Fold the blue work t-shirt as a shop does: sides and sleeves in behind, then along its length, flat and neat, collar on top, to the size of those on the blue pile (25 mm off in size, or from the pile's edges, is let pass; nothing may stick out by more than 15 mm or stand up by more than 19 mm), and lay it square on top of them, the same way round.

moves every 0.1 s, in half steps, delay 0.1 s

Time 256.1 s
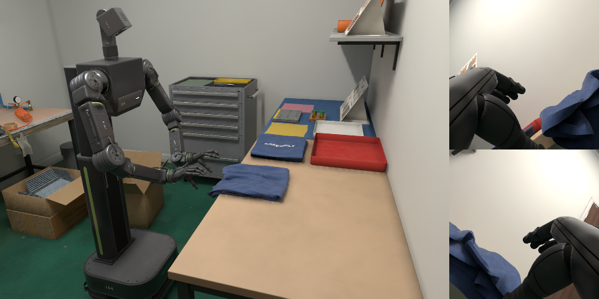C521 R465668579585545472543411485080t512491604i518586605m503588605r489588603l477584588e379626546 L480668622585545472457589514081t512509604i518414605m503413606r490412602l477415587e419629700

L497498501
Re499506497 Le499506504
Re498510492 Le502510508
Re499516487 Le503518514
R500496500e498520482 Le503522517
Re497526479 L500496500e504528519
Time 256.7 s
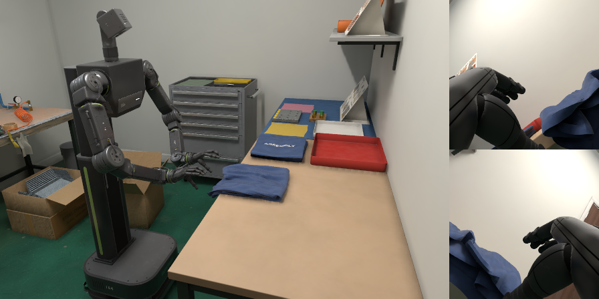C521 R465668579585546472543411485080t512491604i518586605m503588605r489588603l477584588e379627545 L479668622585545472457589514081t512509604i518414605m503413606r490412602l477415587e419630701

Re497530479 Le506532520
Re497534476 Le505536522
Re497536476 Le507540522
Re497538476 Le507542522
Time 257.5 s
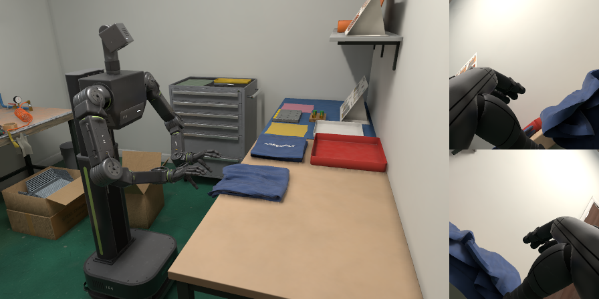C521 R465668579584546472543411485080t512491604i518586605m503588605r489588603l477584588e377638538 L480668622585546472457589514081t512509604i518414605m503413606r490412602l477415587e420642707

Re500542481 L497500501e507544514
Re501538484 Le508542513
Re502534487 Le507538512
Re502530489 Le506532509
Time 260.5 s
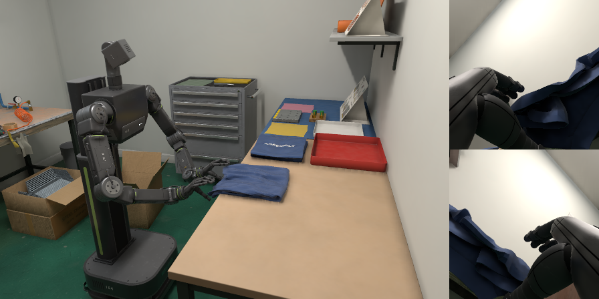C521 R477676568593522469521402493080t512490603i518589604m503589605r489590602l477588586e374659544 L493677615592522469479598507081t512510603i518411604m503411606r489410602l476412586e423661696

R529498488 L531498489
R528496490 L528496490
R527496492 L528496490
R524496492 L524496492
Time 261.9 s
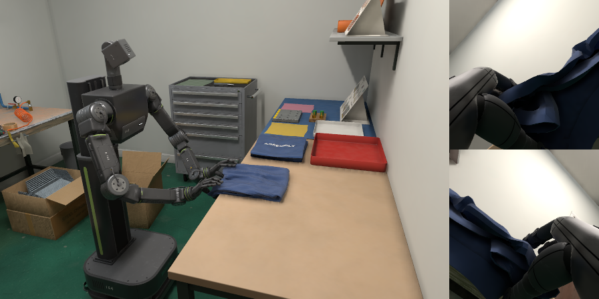C521 R486675565592522469521402493076t512496605i518582606m503587605r489584603l477584588e380658546 L501676613592522469479597507077t512504605i518418606m503412606r490415602l477416588e427659691

Rt501500500i500501499m500495500r500496500l500498501 L499494502t500496500i500498499m500504500r500505500l500501501
R497496501i500502499m500495500r500496500l500497501 Li500497498m500504500l500502501
Rt500504500i500499499m500495500r500496500l500496502 L497494501t500495500i500499498m500504500r500505500
Rt499503500i500497498m500495500r500496500l500497501 Li500498499m500504500l500504502
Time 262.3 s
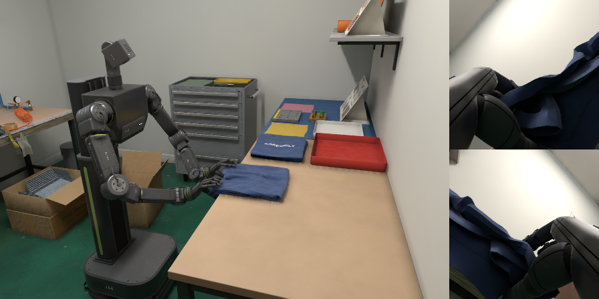C521 R485675565593522469521402493073t513495605i518580607m503582605r489581602l477582589e380658546 L501676613592522469479597507070t512502605i518421607m503418605r490420602l477418589e427659691

R497498501t499504499i500497498m500495500r500496500l500496501 Lt500495500i500493498m500504500r500505500l500504502
R497498501t500506499i500505498m500495500r500496500l500497501 L497496501m500505500
R497496501t500503500i500512499m500495500r500496500l500496501 L496494502t500495500m500505500r500505500l500504501
R497496501t500504500m500495500r500496500 Lm500505500
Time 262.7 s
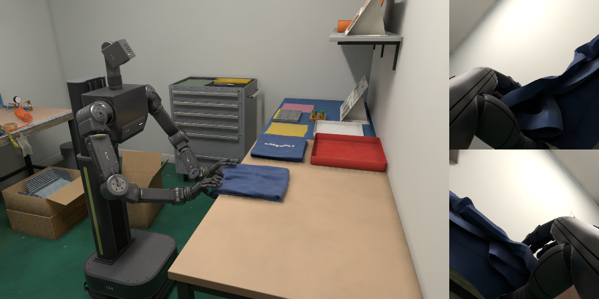C521 R485675565592522469521402493063t512501605i518577606m503577605r489576602l477576591e380658546 L501675613592522469479597507065t512497605i518414605m503423605r490425602l477423591e427659691

R496496502t500505500m500495500r500496500l500495501 L496494502t500496500m500505500r500505500l500505500
Rt500504500m500495500r500496500l500497500 Lt500496500m500505500l500503500
R496496502t500504500m500495500r500495500l500495500 L497496501t500495500i500504501m500501500r500498500l500497500
Rt500504500m500496500r500495500 L497496501t501485498i500510502m500503499r500497500l500496500
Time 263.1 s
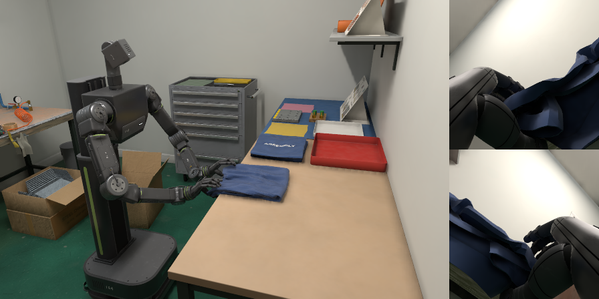C521 R485674566592522469521402493060t513506605i518588605m503571605r489571602l477571592e380658546 L501675613592522469479597507058t512492605i518413605m503429606r490430602l477429592e427659692

R494496501m500495500r500495500l500496500 L496494502t502477496i500515502m500506499r500498500l500499500
R494496501t500503500r500496500 L494494501t502478495i500514501m500508499r500502500l500503500
R494494501t500504500m500495500r500495500l500495500 L493494503t501484496i500512499m500508499r500505500l500505500
R494494501t500504500 L493496503t500490497i500509498m500508499r500506500l499505499
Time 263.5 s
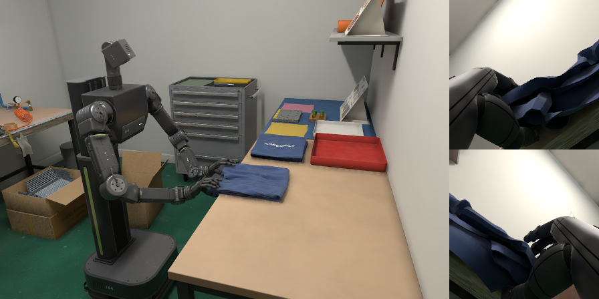C521 R485674566592522469521402493054t513510605i518588605m504565605r489565602l477567592e379658546 L500674613592522469479597507028t514472602i518428607m503434605r490428602l477428593e427659692

R493494503t500506500m500495500r500495500l500495500 L493496503t500493498i500507498m500508499r500507500l499504499
R492496502t500503500 L493496503t500491498i500509498m500511499r500510500l499508498
R492496502t500506500m500495500r500495500l500495500 L493496503t500492498
R493496503t500504500l500497500 L493496503498500499500t500491497i500506499m501509498r500506500l500506500
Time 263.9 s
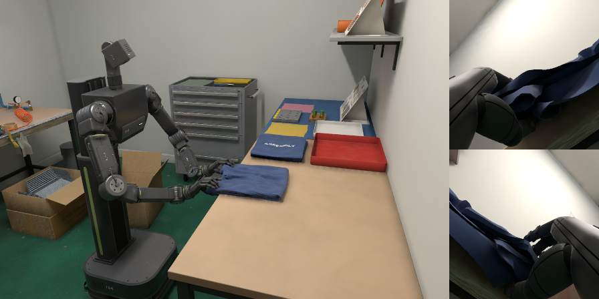C521 R484673566592522469521402493046t513515605i518588605m504560605r490560603l477561592e379658545 L500674613592522469479597508011t515464600i518438605m503441605r490437602l477436592e426659693

R494496501t500506500m500495500r500495500l500495500 L493496503t500490496i500506499m501510498r500505500l500504500
R496496502 Lt500489496i500506499l500504500
R494496501t500504500m500495500r500495500l500495500 L494498501i500507498r500503500
Rt500504500 L494498501t501488495m500510497r500503500l500502500
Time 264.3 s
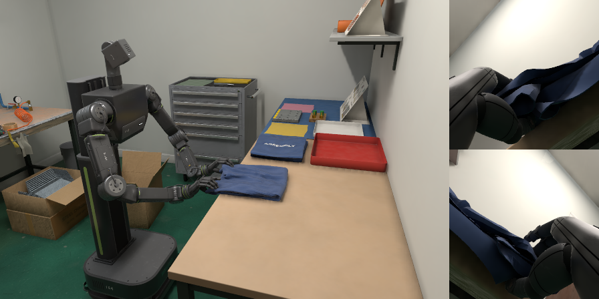C521 R483673566592522469521402493038t513520605i518588605m504555605r490555603l477556592e378658545 L499673614592522469479598507008t515463601i518441605m503444606r490444603l477442592e426659694

R494498501t500505500m500495500r500495500l500495500 L494498501t501487494i500507498m500511496l500502500
R494498501 L494498501
R493498503t499505499m500494499r500495499l500495500 L494498501r500502499
Rt499505499m500494499r500494499l500495500 L494498501
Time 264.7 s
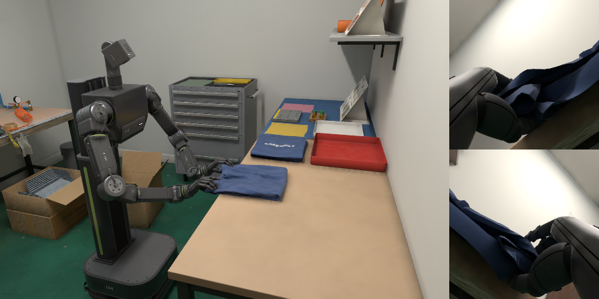C521 R482673566592522469521402493031t513525605i518588605m504550606r489550603l477551592e377658545 L498673614592522469479598507007t515463601i518441604m503444606r490446603l477445592e426659694

Rm500494500r500494500l500495500 L494498501
Rt500503500m500494499r500495500l500494500 L496498502i499507498r500501500
Rt500503500m500493499r500495500l500494500 Ll500501500
Rt500504500m500492499r500495500l501495500
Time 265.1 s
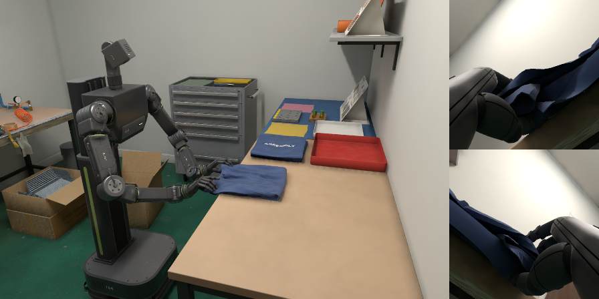C521 R482673567593522469521402493027t512527605i518588605m503546607r489543602l476545592e377658544 L498673614592522469479598507007t515463601i518441604m503444606r490446602l477445592e425659694

Rt500506499
Rt500505499m500497498
Rt501512496i500492502m501493496r500517500l499512501
Rt502521492i500487502m501491495l500518500
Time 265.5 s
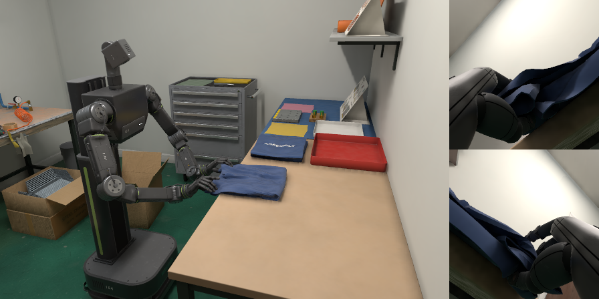C521 R482673567593522469521402493026t512527605i518588605m503544608r489539602l477540592e377658544 L498673614592522469479598507007t515463601i517441604m503444606r489447602l477446592e425659694

Rt503526488i500485502m501489494
Rt503524489
Rt501519491i500495501m503488494
Rt499511495
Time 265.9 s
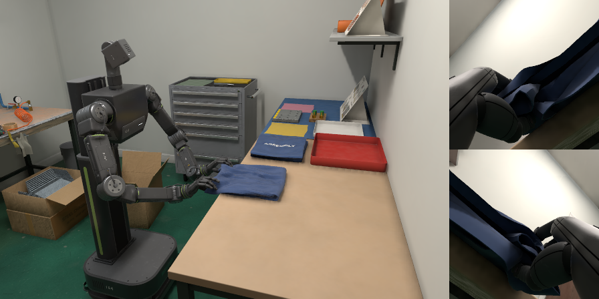C521 R482673566593522469521402493004t516541600i517572607m500544607r489556603l477557592e377658544 L498673614592522469479598507007t515463601i517441604m503444606r489447602l477446592e425659694

hold
hold
hold
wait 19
R499492502502500501500 L500492500501500503500
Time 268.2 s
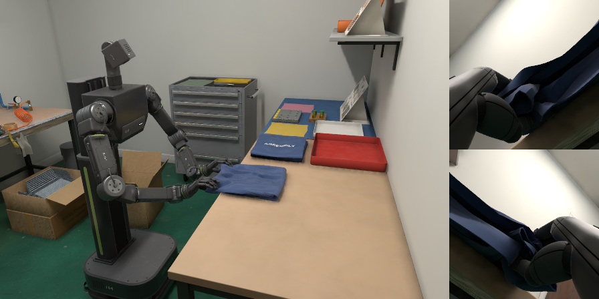C521 R482673566593522469521402493002t522544599i518571608m507545608r489556602l477558592e377658544 L498673614592522469479598507007t515463601i517441604m503444606r489447602l477446592e425659694

R500484500502500504500 L500484500502500504500
R501474498503500507500 L503474499503500507500
R504468498503500509500 L503470499502500508500
R504464498503500509500 L504464498503500509500
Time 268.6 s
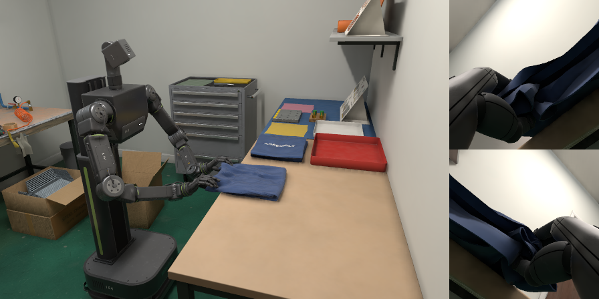C521 R482670566592524469523403492002t522544599i518571608m507545608r489556602l477558592e376658544 L498671614592525469477597508007t515462601i517441604m503445606r490447602l477446592e425659695

R504462501503500509500 L504462498503500509500
R504460498503500509500 L506458499503500509500
R504458498502500511500 L506458499502500511500
R504458498502500511500 L506458499502500511500
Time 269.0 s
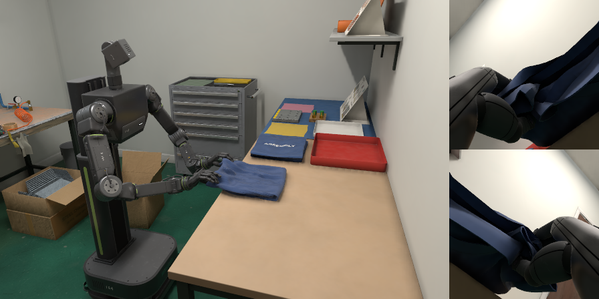C521 R483665566590531470529405490002t522544600i518571608m507545608r489556602l477558592e375657541 L499665613590531470471595510007t515463601i517441604m503445606r490447602l477446592e426658698

R506458499503500509500 L504458498502500511500i500508498
R506460499503500509500 L504460498503500509500r500501500
R504464498503500509500 L506464499503500509500
R503468499503500509500 L503468499504500508500m501510497
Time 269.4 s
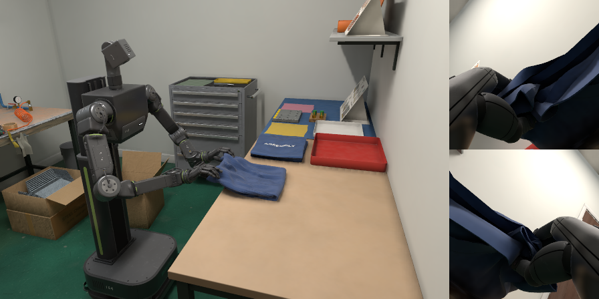C521 R484658566588537470535407489002t522543600i518571608m507545608r489556602l477558592e375655539 L500659613588537470465593512007t515463601i517441604m503445606r489447602l477446592e426657699

R503472499503500507500 L503472499503500507500
R502480501502500504500 L500480500
Lm501510496
Lt500486493
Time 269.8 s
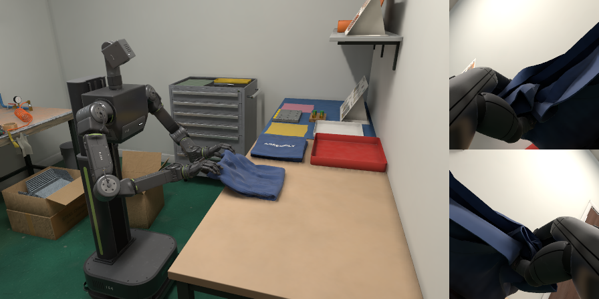C521 R485655566587541471538409487002t522543600i518571608m507545608r489556602l477558592e375655538 L501655613587541471462591513007t515463601i517442604m503445606r489447602l477446592e427657700

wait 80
R497496501 L497496501
R497486501e503484495 L497486501e504486501
R497472501e503470495 L497472501e504470501
R497456501e504454498 L499456502e504454501
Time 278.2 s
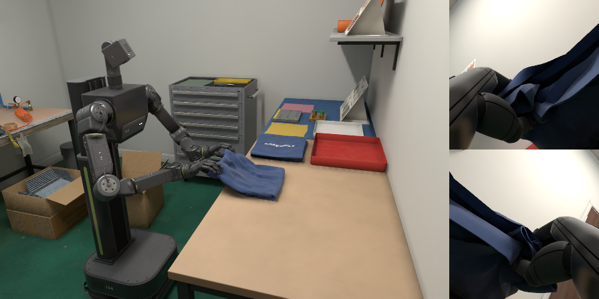C521 R485653566587541471539409487002t522543600i518571608m507545608r489556602l477558592e375654538 L501653613587541471462591513007t515463601i517442604m503445606r489447602l477446592e428656700

R497442501e503446499 L497442501e503446499
R497432501e501442498 L497432501e503442499
R498432499e503442499 L497432501e503442499
R498436499e503444499 L499436502e501444498
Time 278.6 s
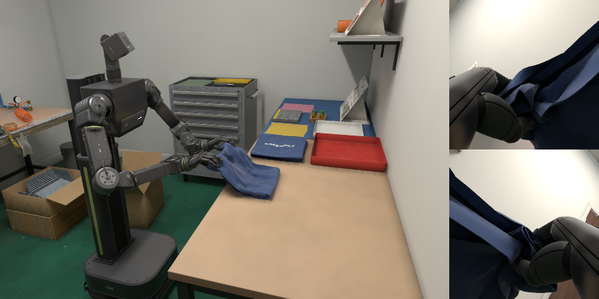C521 R485644566587541471539409487002t522543600i518571608m507545608r489556602l477558592e376646537 L501644613587541471462591513007t515463601i517442604m503445606r489447602l477446592e428648700

R497442501e502444501 L499440502e501446498
R499442502e502444501 L497442501e501446498
R499444502e502444501 L497444501e501444498
R497444501e502444501 L497444501e501444498
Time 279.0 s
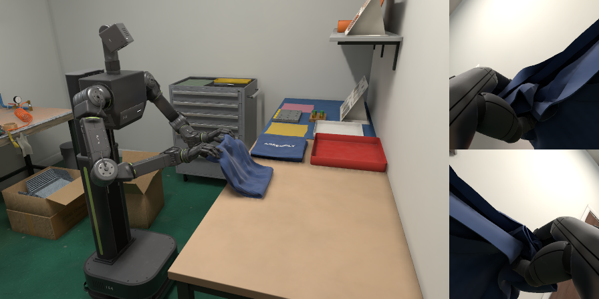C521 R485634566587541471539409487002t522543600i518571608m507545608r489556602l477558592e376637537 L501635613587541471462591513007t515463601i517442604m503445606r489447602l477446592e428639700

R497446501e502444501 L498446499e501444498
R497444501e500444500 L498444499e501444498
R497442501e502444501 L497442501e501444498
R497442501e502444501 L499444502e500444500
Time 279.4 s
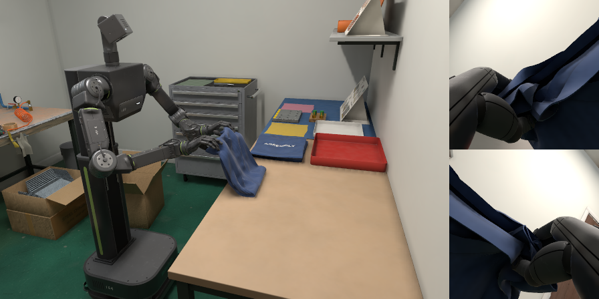C521 R485626566587541471539409487002t522543600i518571608m507545608r489556602l477558592e376628537 L501626613587541471462591513007t515463601i517442604m503445606r489447602l477446592e428630700

R497446501e502446501 L499446502e500444500
R497454501e501446503 L497452501e498446499
R499466502e501456503 L497464501e498456499
Re501472503
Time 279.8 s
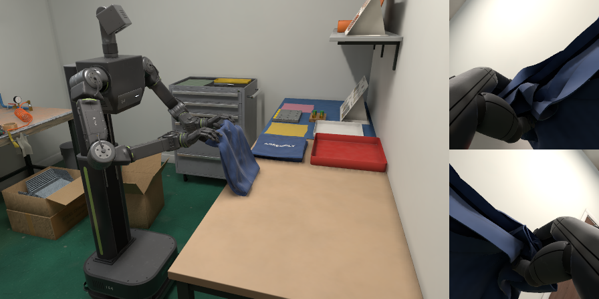C521 R485617566587541471539409487002t522543600i518571608m507545608r489556602l477558592e376619537 L501617613587541471462591513007t515463601i517442604m503445606r489447602l477446592e428621700

R497490501
hold
hold
hold
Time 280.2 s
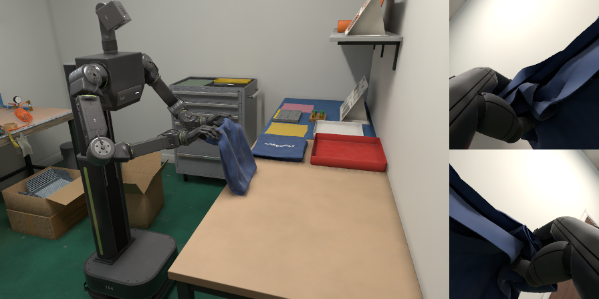C521 R485616566587541471539409487002t522543600i518571608m507545608r489556602l477558592e376615537 L501616613587541471462591513007t515463601i517442604m503445606r489447602l477446592e428617700

hold
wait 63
Le518488505
Le537472510
Le552460512
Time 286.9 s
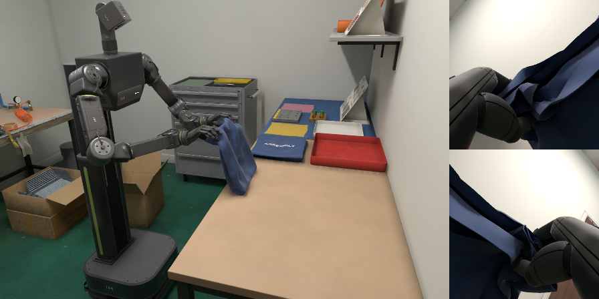C521 R485616566587541471539409487002t522543600i518571608m507545608r489556602l477558592e376615537 L501616613587541471462591513007t515463601i517442604m503445606r489447602l477446592e428617700

R500496500 L499496502501500503500e553458511
R503494499501500506500 L502492501501500506500e536470507
R504488498503500509500 L503488499503500509500e518484502
R504484498504500512500 L503484499504500512500
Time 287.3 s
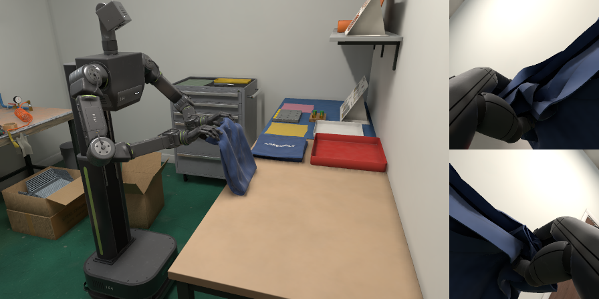C521 R485615565586542471540409487002t522543600i518571608m507545608r489556602l477558592e376615537 L501615613586542471460591513007t515463601i517442604m503445606r489447602l477446592e436611702

R504482498505500515500 L503482499505500515500
R506480499506500516500 L506480499506500516500
R506478499506500516500 L506478499505500518500
R507476497507500519500 L507476497505500518500
